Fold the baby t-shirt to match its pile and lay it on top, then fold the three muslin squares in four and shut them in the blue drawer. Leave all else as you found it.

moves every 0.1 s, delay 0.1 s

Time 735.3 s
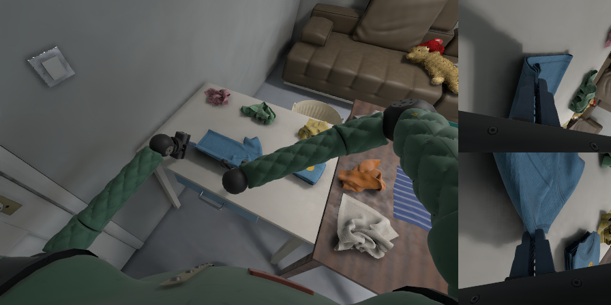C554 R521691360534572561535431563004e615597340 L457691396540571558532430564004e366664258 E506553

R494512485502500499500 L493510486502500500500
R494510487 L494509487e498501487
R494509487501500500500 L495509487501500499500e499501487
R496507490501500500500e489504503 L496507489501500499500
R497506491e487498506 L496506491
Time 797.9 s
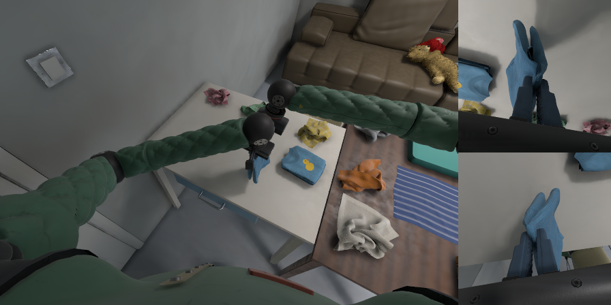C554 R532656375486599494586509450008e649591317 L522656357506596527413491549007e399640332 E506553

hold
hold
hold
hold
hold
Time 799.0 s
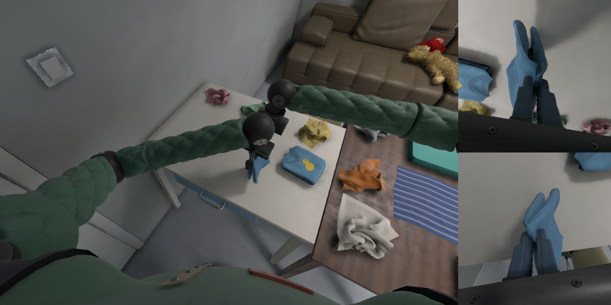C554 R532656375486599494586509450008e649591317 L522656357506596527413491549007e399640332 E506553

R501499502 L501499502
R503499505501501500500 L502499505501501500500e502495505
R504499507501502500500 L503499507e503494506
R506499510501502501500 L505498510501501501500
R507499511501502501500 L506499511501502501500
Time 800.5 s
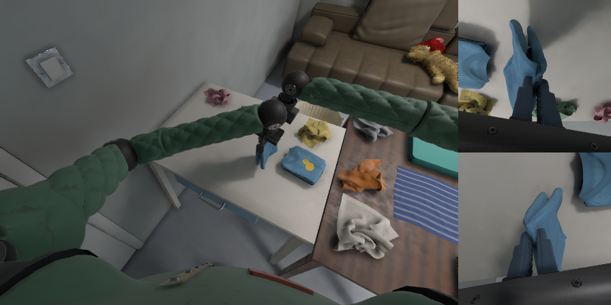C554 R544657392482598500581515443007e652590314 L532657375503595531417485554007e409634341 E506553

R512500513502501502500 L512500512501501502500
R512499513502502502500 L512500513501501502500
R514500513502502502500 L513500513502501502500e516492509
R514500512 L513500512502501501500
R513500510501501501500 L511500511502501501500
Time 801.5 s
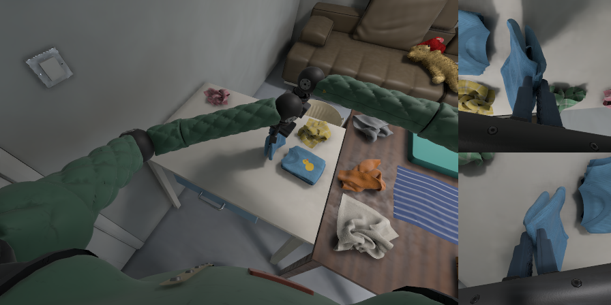C554 R556659404476597505577522440007e656590309 L544659387499594535420478556007e422630347 E506553

hold
hold
hold
hold
hold
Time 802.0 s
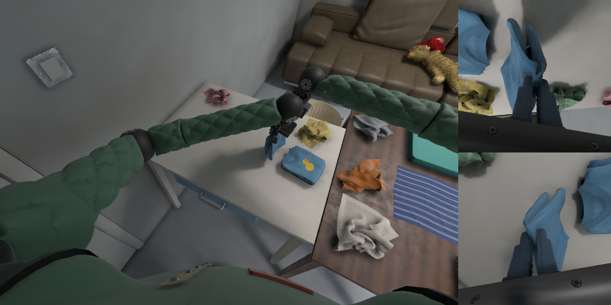C554 R556659404476597505577522440007e656590309 L544659387499594535420478556007e422630347 E506553

hold
L499498499
hold
R500499498501500500500 L500498498
R503499497501500501500 L503499496501500501500
R506499494501500501500 L506499494501500502500
R510499492502500502500 L509499492502500502500
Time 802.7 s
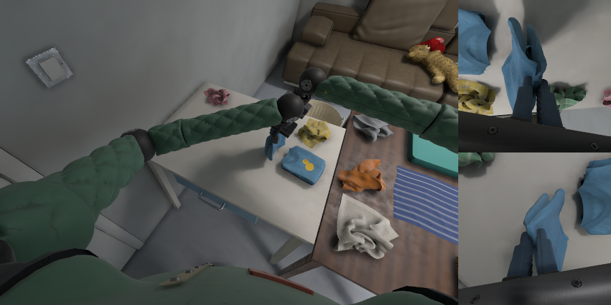C554 R557659403475597506577523441007e657591308 L545659387498594535420477556007e423630347 E506553

R512499490502500503500e510498489 L512499490502500503500
R513499489503500503500e511499487 L514500489503500503500
R515499489503500503500 L514500488503499503500
R515501488503501503500 L514500488503499503500
R514500489502501503500 L514499489502500503500
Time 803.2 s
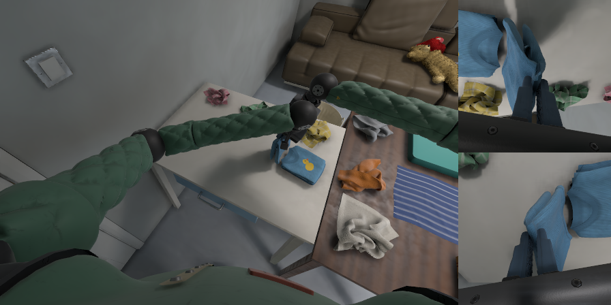C554 R565659398470595510576530442007e665589298 L552660382493592539421471554007e433630347 E506553

R512501489502500503500 L512500489502500504500
R511500490502500503500 L511501490503499503500
R511501491503500503500 L511501490503499503500e518497501
R510501491502500503500 L510501491502500503500e517497501
R510502491502500503500 L510501491502500503500e518498501
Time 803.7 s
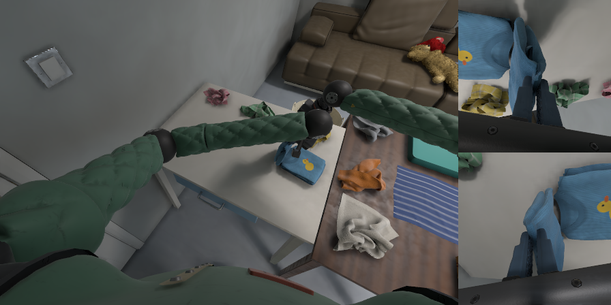C554 R571661394465593514574536443007e670589290 L558661377488589543422464552007e440630348 E506553

R509502491502501503500 L509502491502499503500e517500500
R509502491503501503500 L509502490502499503500
R509502492503500503500 L509502491502500503500
R509503492502500503500 L509503491503500503500
R509503492502500503500 L509503491
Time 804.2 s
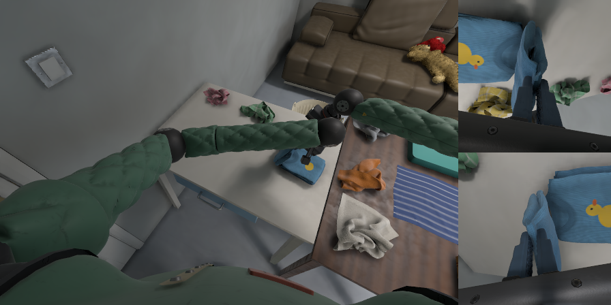C554 R577663389460590518571543444007e675589280 L564663373482587546424458550007e449630348 E506553

R509504491502500502500 L509504491502499502500
R509505491502500502500 L508505492502499503500
R509506492502500503500 L509506492503500503500
R508507492502500503500 L508507492503500503500
R508507492503501503500 L508507492502500503500
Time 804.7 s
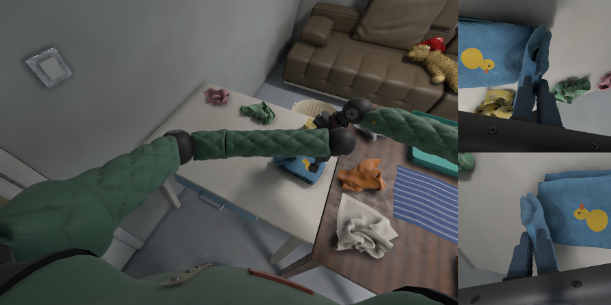C554 R582666385455587521569548446007e678589273 L569666369478584550426452547007e456630346 E506553

R508507493503501503500 L508506492502499503500
R508507493502500503500 L507507492502499503500
R505504495 L504504495
L501500497
L499498499
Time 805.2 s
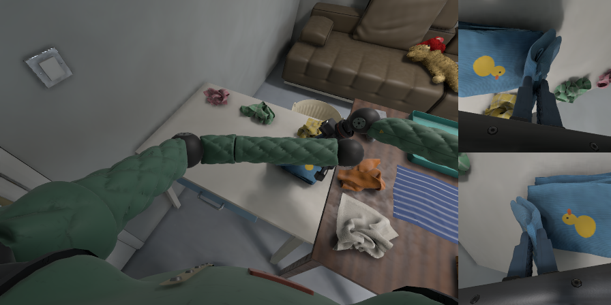C554 R585670382452584524566553447007e680589268 L573670366473581552428448545007e461631345 E506553

hold
hold
hold
hold
hold
hold
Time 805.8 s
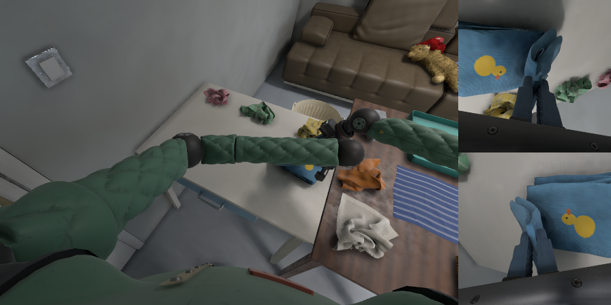C554 R585670382452584524566553447007e680589268 L573670366474581552428448545007e461631344 E506553

R502501497501500501500 L502502497501500501500
R506505494502500502500 L505505494502500502500
R508507492502500503500 L508507492502500503500
R508507493502500503500 L508507492502499503500
R507508493501500503500 L507507492502499503500e517498496
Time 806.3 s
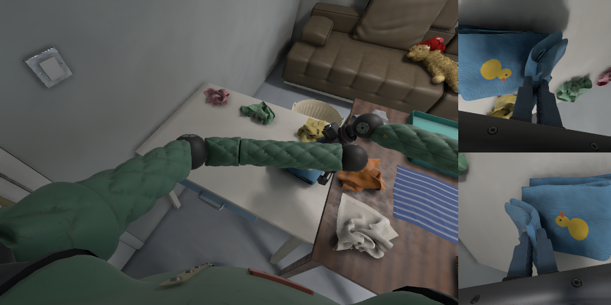C554 R588673380449582525564556448007e681589265 L576673364471579554429445544007e465632343 E506553

R507508493501500502500 L506508493
R506507494502501502500 L506508494501500502500
R506507494502501502500 L506507493501499502500
R506507494501500502500 L506506493501499502500
R506507494501500502500 L505507494501500502500
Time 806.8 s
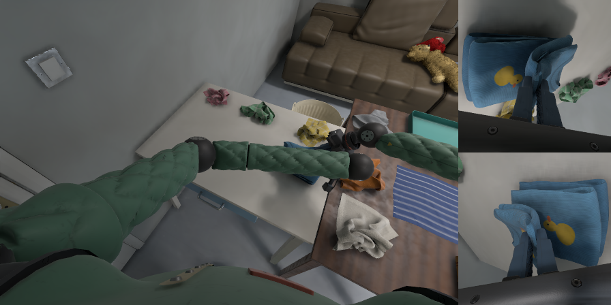C554 R592678377446579528562560449007e682590260 L580678361467577555431441541007e471632341 E506553

R505506495501500502500 L505506495502500502500
R504506495501500502500 L505506495502500502500
R504506495502500502500 L504506495501500502500
R504507495 L504507495501500502500
R504506495501500501500 L504506495
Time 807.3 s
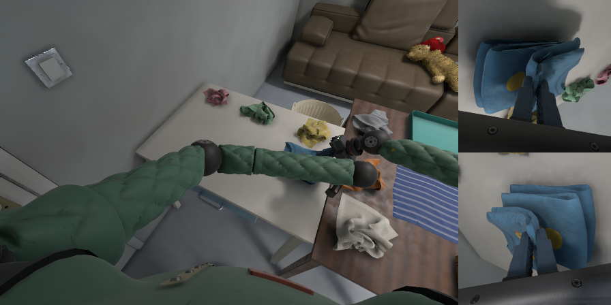C554 R595682375443577529559563451007e682590257 L582682359464574557433437540007e476633338 E506553

R504505496501500502500 L504506494502499501500
R504506496 L504506495502499502500
R503506496502501501500 L504505496
R503504497 L503504496
R502503497501500501500 L501503496501500501500
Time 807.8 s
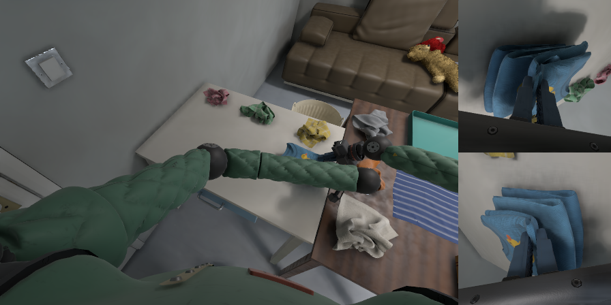C554 R598686373441574531558566452007e683591254 L585686357462572558434435538007e480634336 E506553

R501501497 L501502497
R500501498 L500501498
hold
L499499499
R499498499
